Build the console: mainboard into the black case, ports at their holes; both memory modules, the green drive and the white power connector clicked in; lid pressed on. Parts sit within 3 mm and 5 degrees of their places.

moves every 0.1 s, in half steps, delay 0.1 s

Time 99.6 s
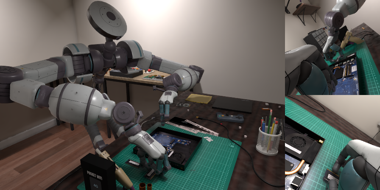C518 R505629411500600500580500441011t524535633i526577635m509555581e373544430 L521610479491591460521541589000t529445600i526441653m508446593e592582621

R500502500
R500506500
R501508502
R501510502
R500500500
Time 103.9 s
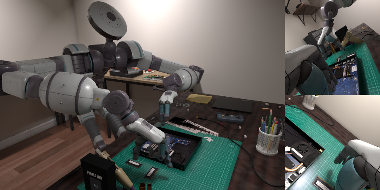C518 R504615410500600500593500463080t522488652i522622655m509555593e368538431 L521610479491591460521541589000t529445600i526441653m508446593e593583621

hold
hold
hold
R499500498500486500500t500509502i499496501
R496500495502470499500t500512502i499493501
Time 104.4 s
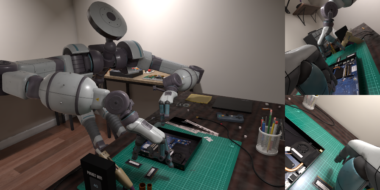C518 R504615411500600500593500463084t521486652i522626654m509555593e368538431 L521610479491591460521541589000t529445600i526441653m508446593e593583621

R495500494502464499500t500514501i499490500
R495502494502464499500t500512500i500492499e500506500
R499500496500464497500t500510499
R499500496500462497500t500509500i500496499
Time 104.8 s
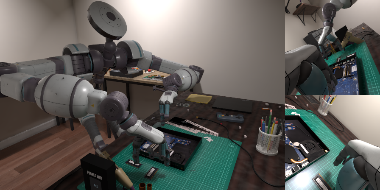C518 R504615410501600501599499487060t522503653i521612655m509555593e368539431 L521610479491591461521541589000t529445600i526441653m508446593e592583621

R496504495502462499500t500510500i500493500
R496500495503462500500t500510500i500491500
R496500495503464500500t500503500i500490500
R498500497502464499500t500503500i500496500
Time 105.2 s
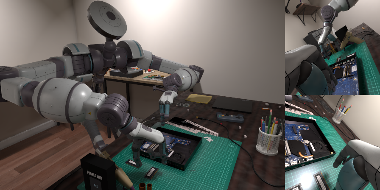C518 R503615409501600502599498514044t522515653i521604655m509555593e369543430 L521611479491591461521541589000t529445600i526441653m508446593e592582621

R498500494502464499500t500498500i500500499e522514495
R496502495502462499500t500503500i500497500m500500499
R498502494500462500500t499500500i500498500m500499500
R498502497500462500500t500501500m500499500
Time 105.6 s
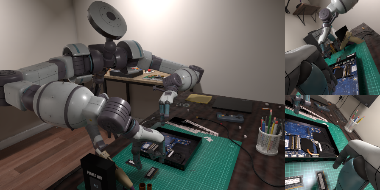C518 R502615408502600503592497538042t522516653i521600654m509555592e373547429 L521610479491591461521541589000t529445600i526441653m508446593e592583621

R496500495501464502500t500504500i500496500m500500499
R496500495503464500500t500501500i500499500m500501500e539508494
R499502496503464500500t500502500i500498500
R499502496500464500500t500499500i500502500m500500501
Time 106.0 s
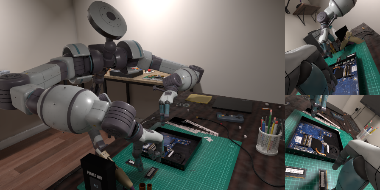C518 R502615407502600505579496561038t521518653i521597655m509555592e380550428 L521610479491591461521541589000t529445600i526441653m508446593e592582621

R498502497500464500500
R496500495500464500500e543502496
R498502497501462502500
R498502497501464502500
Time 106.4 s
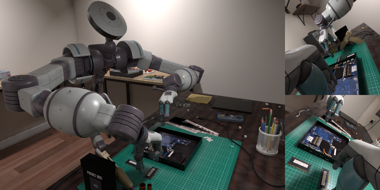C518 R501615406501600505562495579039t521517653i521599655m509554593e388552428 L521610479491591461521540589000t529445600i526441653m508446593e592583621

R499502498501478502500
R500500500500492500500
hold
hold
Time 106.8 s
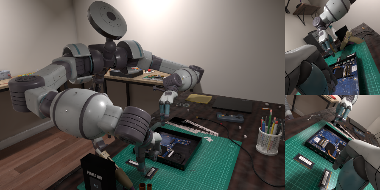C518 R501615406501600506550494586039t521517653i521599655m509554593e394552428 L521611479491591461521541589000t529445600i526441653m508446593e592583621

hold
R497512512498500501500
R496522527495500504500
R493528533495500504500
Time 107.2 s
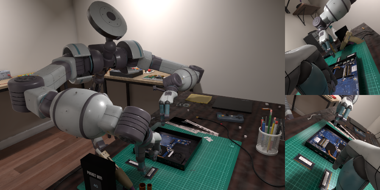C518 R501617408500600505550495586039t521517653i521599655m509554593e393553428 L521611479491591460521541589000t529445600i526441653m508446593e592582621

R495524529495500504500e486498501
R496526521e488500502
R499524511e496502501
hold
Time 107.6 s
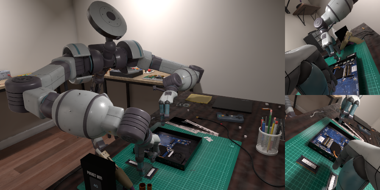C518 R500622413498600502550499586039t521517653i521599655m509554593e390553428 L521610479491591460521541589000t529445600i526441653m508446593e592582621

R500506500
hold
R500500500
hold
R500502500
R500506500
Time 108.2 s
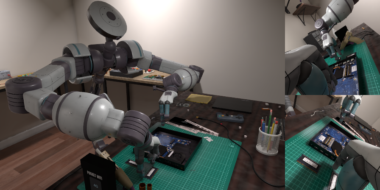C518 R499623413498600503550499586039t521517653i521599655m509554593e390554428 L521610479491591460521541589000t529445600i526441653m508446593e592582621

R500510500
R500512500499500498500
R500512500
R500500500500500500500
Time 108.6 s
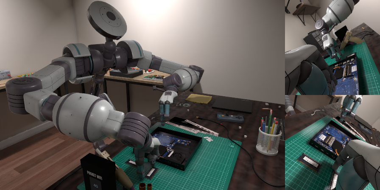C518 R500625413498600502550499586040t522517653i521599655m509554593e390554428 L521610479491591460521541589000t529445600i526441653m508446593e592582621

hold
hold
hold
hold
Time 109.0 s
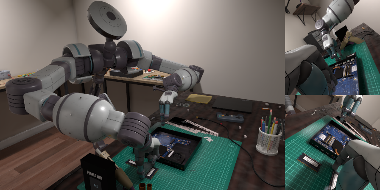C518 R500625413498600502550499586040t522517653i521599655m509554593e390555428 L521610479491591460521541589000t529445600i526441653m508446593e592582621

hold
Rt500501500i500499500
Rt500505500i500496500
Rt500508500i500492500
Rt500511500i501490500
Rt500511500i501489500
Rt500510500i501495500
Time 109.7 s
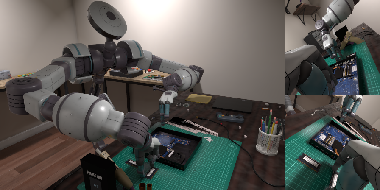C518 R500625413498600502550499586029t522523653i522592655m509554593e390555428 L521610479491591460521541589000t529445600i526441653m508446593e592582621

Rt500500499m500500499
Rt500502499i500496499m500500496
Rt500502499i500495499
Rt500504499i500495499m500500496
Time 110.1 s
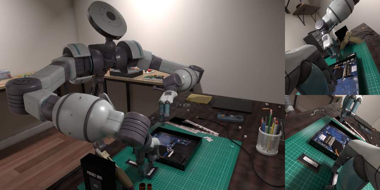C518 R500625413498600502550499586022t521528653i523587655m509554592e390555428 L521610479491591460521541589000t529445600i526441653m508446593e592582621

Rt501505499i501494499m500500496
Rt501506499i501493499m500500496
Rt501507498i501492498m500500496
Rt500508498i501491498m500500496
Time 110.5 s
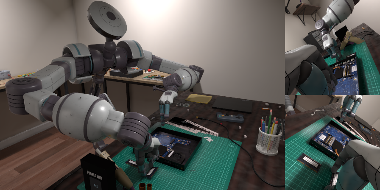C518 R500625413498600503550499586022t522528653i522587655m509555586e390555428 L521610479491591460521541589000t529445600i526441653m508446593e592582621

Rt500509498m500500496
Ri501490498m500500496
Rm500501497
R500502500m500501498
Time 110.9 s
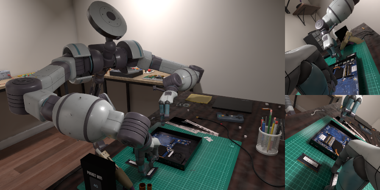C518 R500625413498600503550499586022t522528652i522586654m509555581e390555428 L521610479491591460521541589000t529445600i526441653m508446593e592582621

hold
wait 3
R500492500
R499482498
R500464500
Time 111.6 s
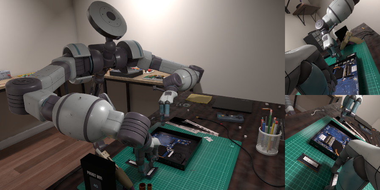C518 R499624413498600503550499586023t522528653i522586654m509556579e390555428 L521610479491591460521541589000t529445600i526441653m508446593e592582621

R500452503
R499450518
R497460538e480478501
R497478564500502500500e473482501
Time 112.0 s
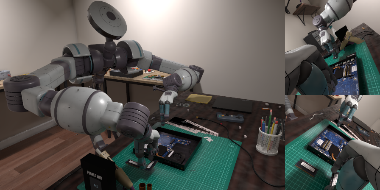C518 R499616414498600502550499586023t522528653i522586654m509556579e389552428 L521610479491591460521541589000t529445600i526441653m508446593e592582621

R496490582e468488502
R495498591503502500500e467496503
R494498592503504500500e471498502
R495496593e474498503
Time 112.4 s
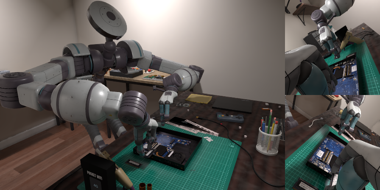C518 R499613429498600502551499586023t522528653i522586654m509556579e383549428 L521611479491591460521541589000t529445600i526441653m508446593e592582621

R495498593503502500500e477498503
R497496592503502500500e484498502
R496500585e488498502
R498510565503502500500
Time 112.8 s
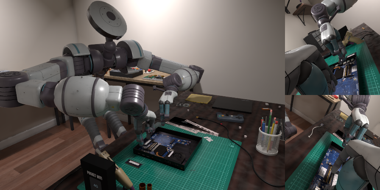C518 R498613448498600503553499585023t522528653i522586654m509556579e379548429 L521610479491591460521541589000t529445600i526441653m508446593e592582621

R501520540
R503530520
R506532511
R505524506
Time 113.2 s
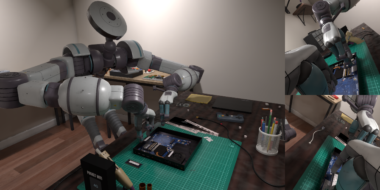C518 R498616457497600503554499584023t522528653i522586654m509556579e378550429 L521610479491591460521541589000t529445600i526441653m508446593e592582621

hold
hold
hold
hold
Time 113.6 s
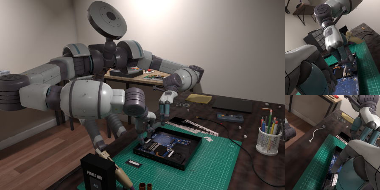C518 R498619458497600504554498584023t522528653i522586654m509556579e379551429 L521610479491591460521541589000t529445600i526441653m508446593e592582621

R498504497500502500500
R493510495500506500500
hold
hold
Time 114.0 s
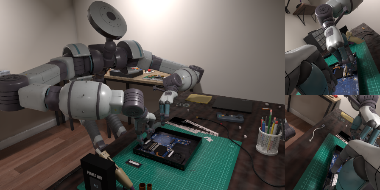C518 R498620458497600504556498583023t522528653i522586654m509556579e378552429 L521610479491591460521541589000t529445600i526441653m508446593e592582621

hold
hold
R502502499
R502506499
R501508502
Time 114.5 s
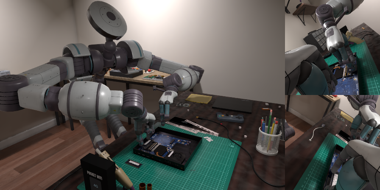C518 R498620458497600504556498583023t522528653i522586654m509556579e378552429 L521610479491591460521541589000t529445600i526441653m508446593e592582621

R501508502
R501506502
hold
hold
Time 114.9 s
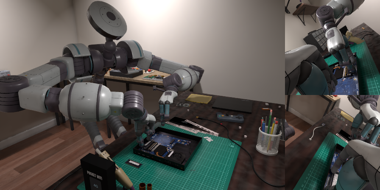C518 R498622458498600504556498583023t522528653i522586654m509556579e378552429 L521610479491591460521541589000t529445600i526441653m508446593e592582621

R500500500
hold
hold
hold
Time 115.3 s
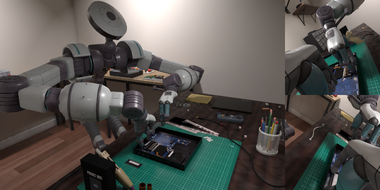C518 R498622458498600504556498583023t522528653i522586654m509556579e378553429 L521610479491591460521541589000t529445600i526441653m508446593e592582621

hold
hold
R500500500
R500498500
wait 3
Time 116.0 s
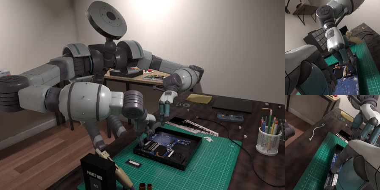C518 R498621458497600504556498583023t522528653i522586654m509556579e378552429 L521610479491591460521541589000t529445600i526441653m508446593e592582621

Rt500508499i501492498
Rt500503500i500498499m500499505
Rt500497500i500504500m500500507
Rt500495500i499507500m500498510
Rt499494501i499507501m500499509
Rt499495501i499504501m500500507
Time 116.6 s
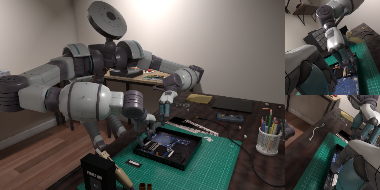C518 R498621458497600504556498583026t522526653i522590654m509555586e378552429 L521610479491591460521541589000t529445600i526441653m508446593e592582621

Rt500498500i500501500
Rt500501500
hold
hold
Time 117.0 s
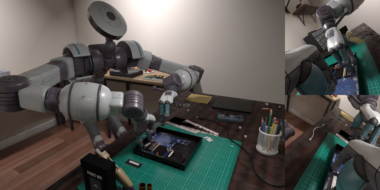C518 R498621458497600504556498583032t521522653i522593655m509554593e378552429 L521610479491591460521541589000t529445600i526441653m508446593e592582621

hold
R500490500
R500480500
R500470500
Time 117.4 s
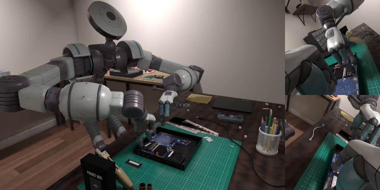C518 R498621458497600504556498583031t521523653i522593654m509555593e378552429 L521610479491591461521541589000t529445600i526441653m508446593e592582621

R499466498
R498464488502504499500
R494466474502510499500
R490478449503518495500e464492506
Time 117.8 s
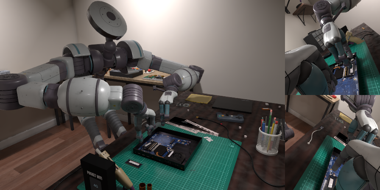C518 R498614457498600504557498582031t521523653i522593654m509555593e377550429 L521610479491591460521541589000t529445600i526441653m508446593e592582621

R485490427504524492500e453498509
R483500414504528489500e443506512
R484500418504528489500e449510513
R489500448502518493500e466508509
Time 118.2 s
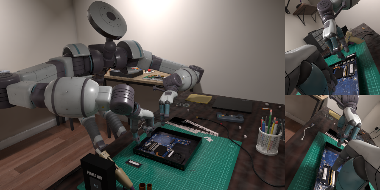C518 R496611444503600506568493573031t521523653i522593654m509555593e369550431 L521610479491591460521541589000t529445600i526441653m508446593e592582621

Re485504504
hold
hold
hold
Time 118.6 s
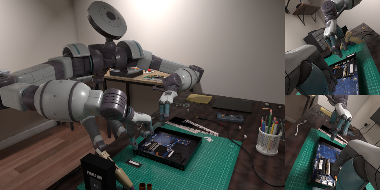C518 R494611438507599507574490567031t521523653i522593654m509555593e365551432 L521611479491591461521541589000t529445600i526441653m508446593e592582621

R493502495500514500500t500496500i500504500
R488502492500530500500t500494500i500505500
R481502489501538502500e454484513
R483502491501538502500 L497498500
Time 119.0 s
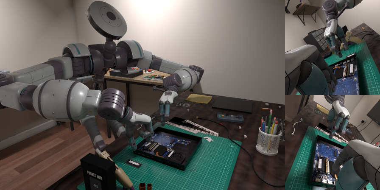C518 R493612437507600506580490560035t521520653i522596654m509555593e361551433 L521611479491591460521541589000t529445600i526441653m508446593e592582621

R481504489500538500500 L496500495
R483504491500536500500 L493502491
R481502489500536500500 L489506486500502500500
R484502490501538502500 L485506481500504500500
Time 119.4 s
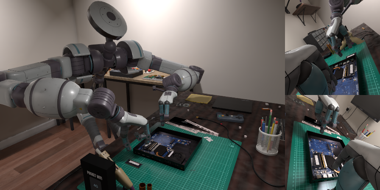C518 R490612435508600505593491537039t521517653i522598654m509555593e353548435 L521611478491591460521541589000t529445600i526441653m508446593e592583619

R484504490500538500500 L480508475500506500500
R484504490500538500500e470484514 L479508471502506499500
R481504489501536502500 L476510470502506499500
R483502488501536502500 L475510469500506500500
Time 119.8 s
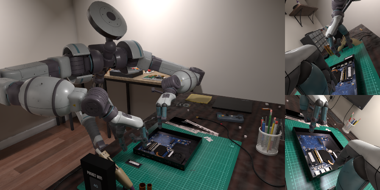C518 R487613433508600503599492511039t521517653i522598654m509555593e346546438 L517612473490592461524540588000t529445600i526441653m508446593e592585613

R483504491500538503500 L475512469500506500500
R483504491498538501500 L475512469500506500500
R483504491500538500500 L475510469500506500500e495504458
R483504491501536502500 L475510469500506500500
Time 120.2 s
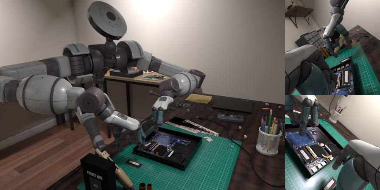C518 R483614431507600501599493485039t521517653i522598654m509555593e341545441 L512614467488592462528540587000t529445600i526441653m508446593e591588605

R484504490501538502500 L475510469500506500500
R484504490500538503500 L475510469500506500500
R484504490500538503500 L475510469500506500500
R485502491498534501500e494498502 L476508470
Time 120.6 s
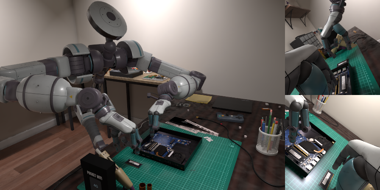C518 R480615428507600500591494460039t521517653i522598654m509555593e338546442 L507616461487592463531540586000t529445600i526441653m508446593e589589596

R489502493500522500500 L485508481500502500500
R496500498
hold
hold
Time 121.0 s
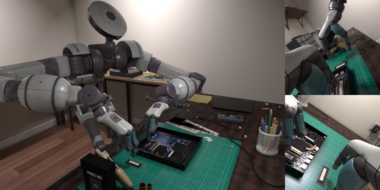C518 R477615427506600499584495445039t521517653i522598654m509555593e338546442 L503618457486592463533539586000t529445600i526441653m508446593e588590591

hold
L488502479504500499500
L476504457506500498500
L469506442508502497500
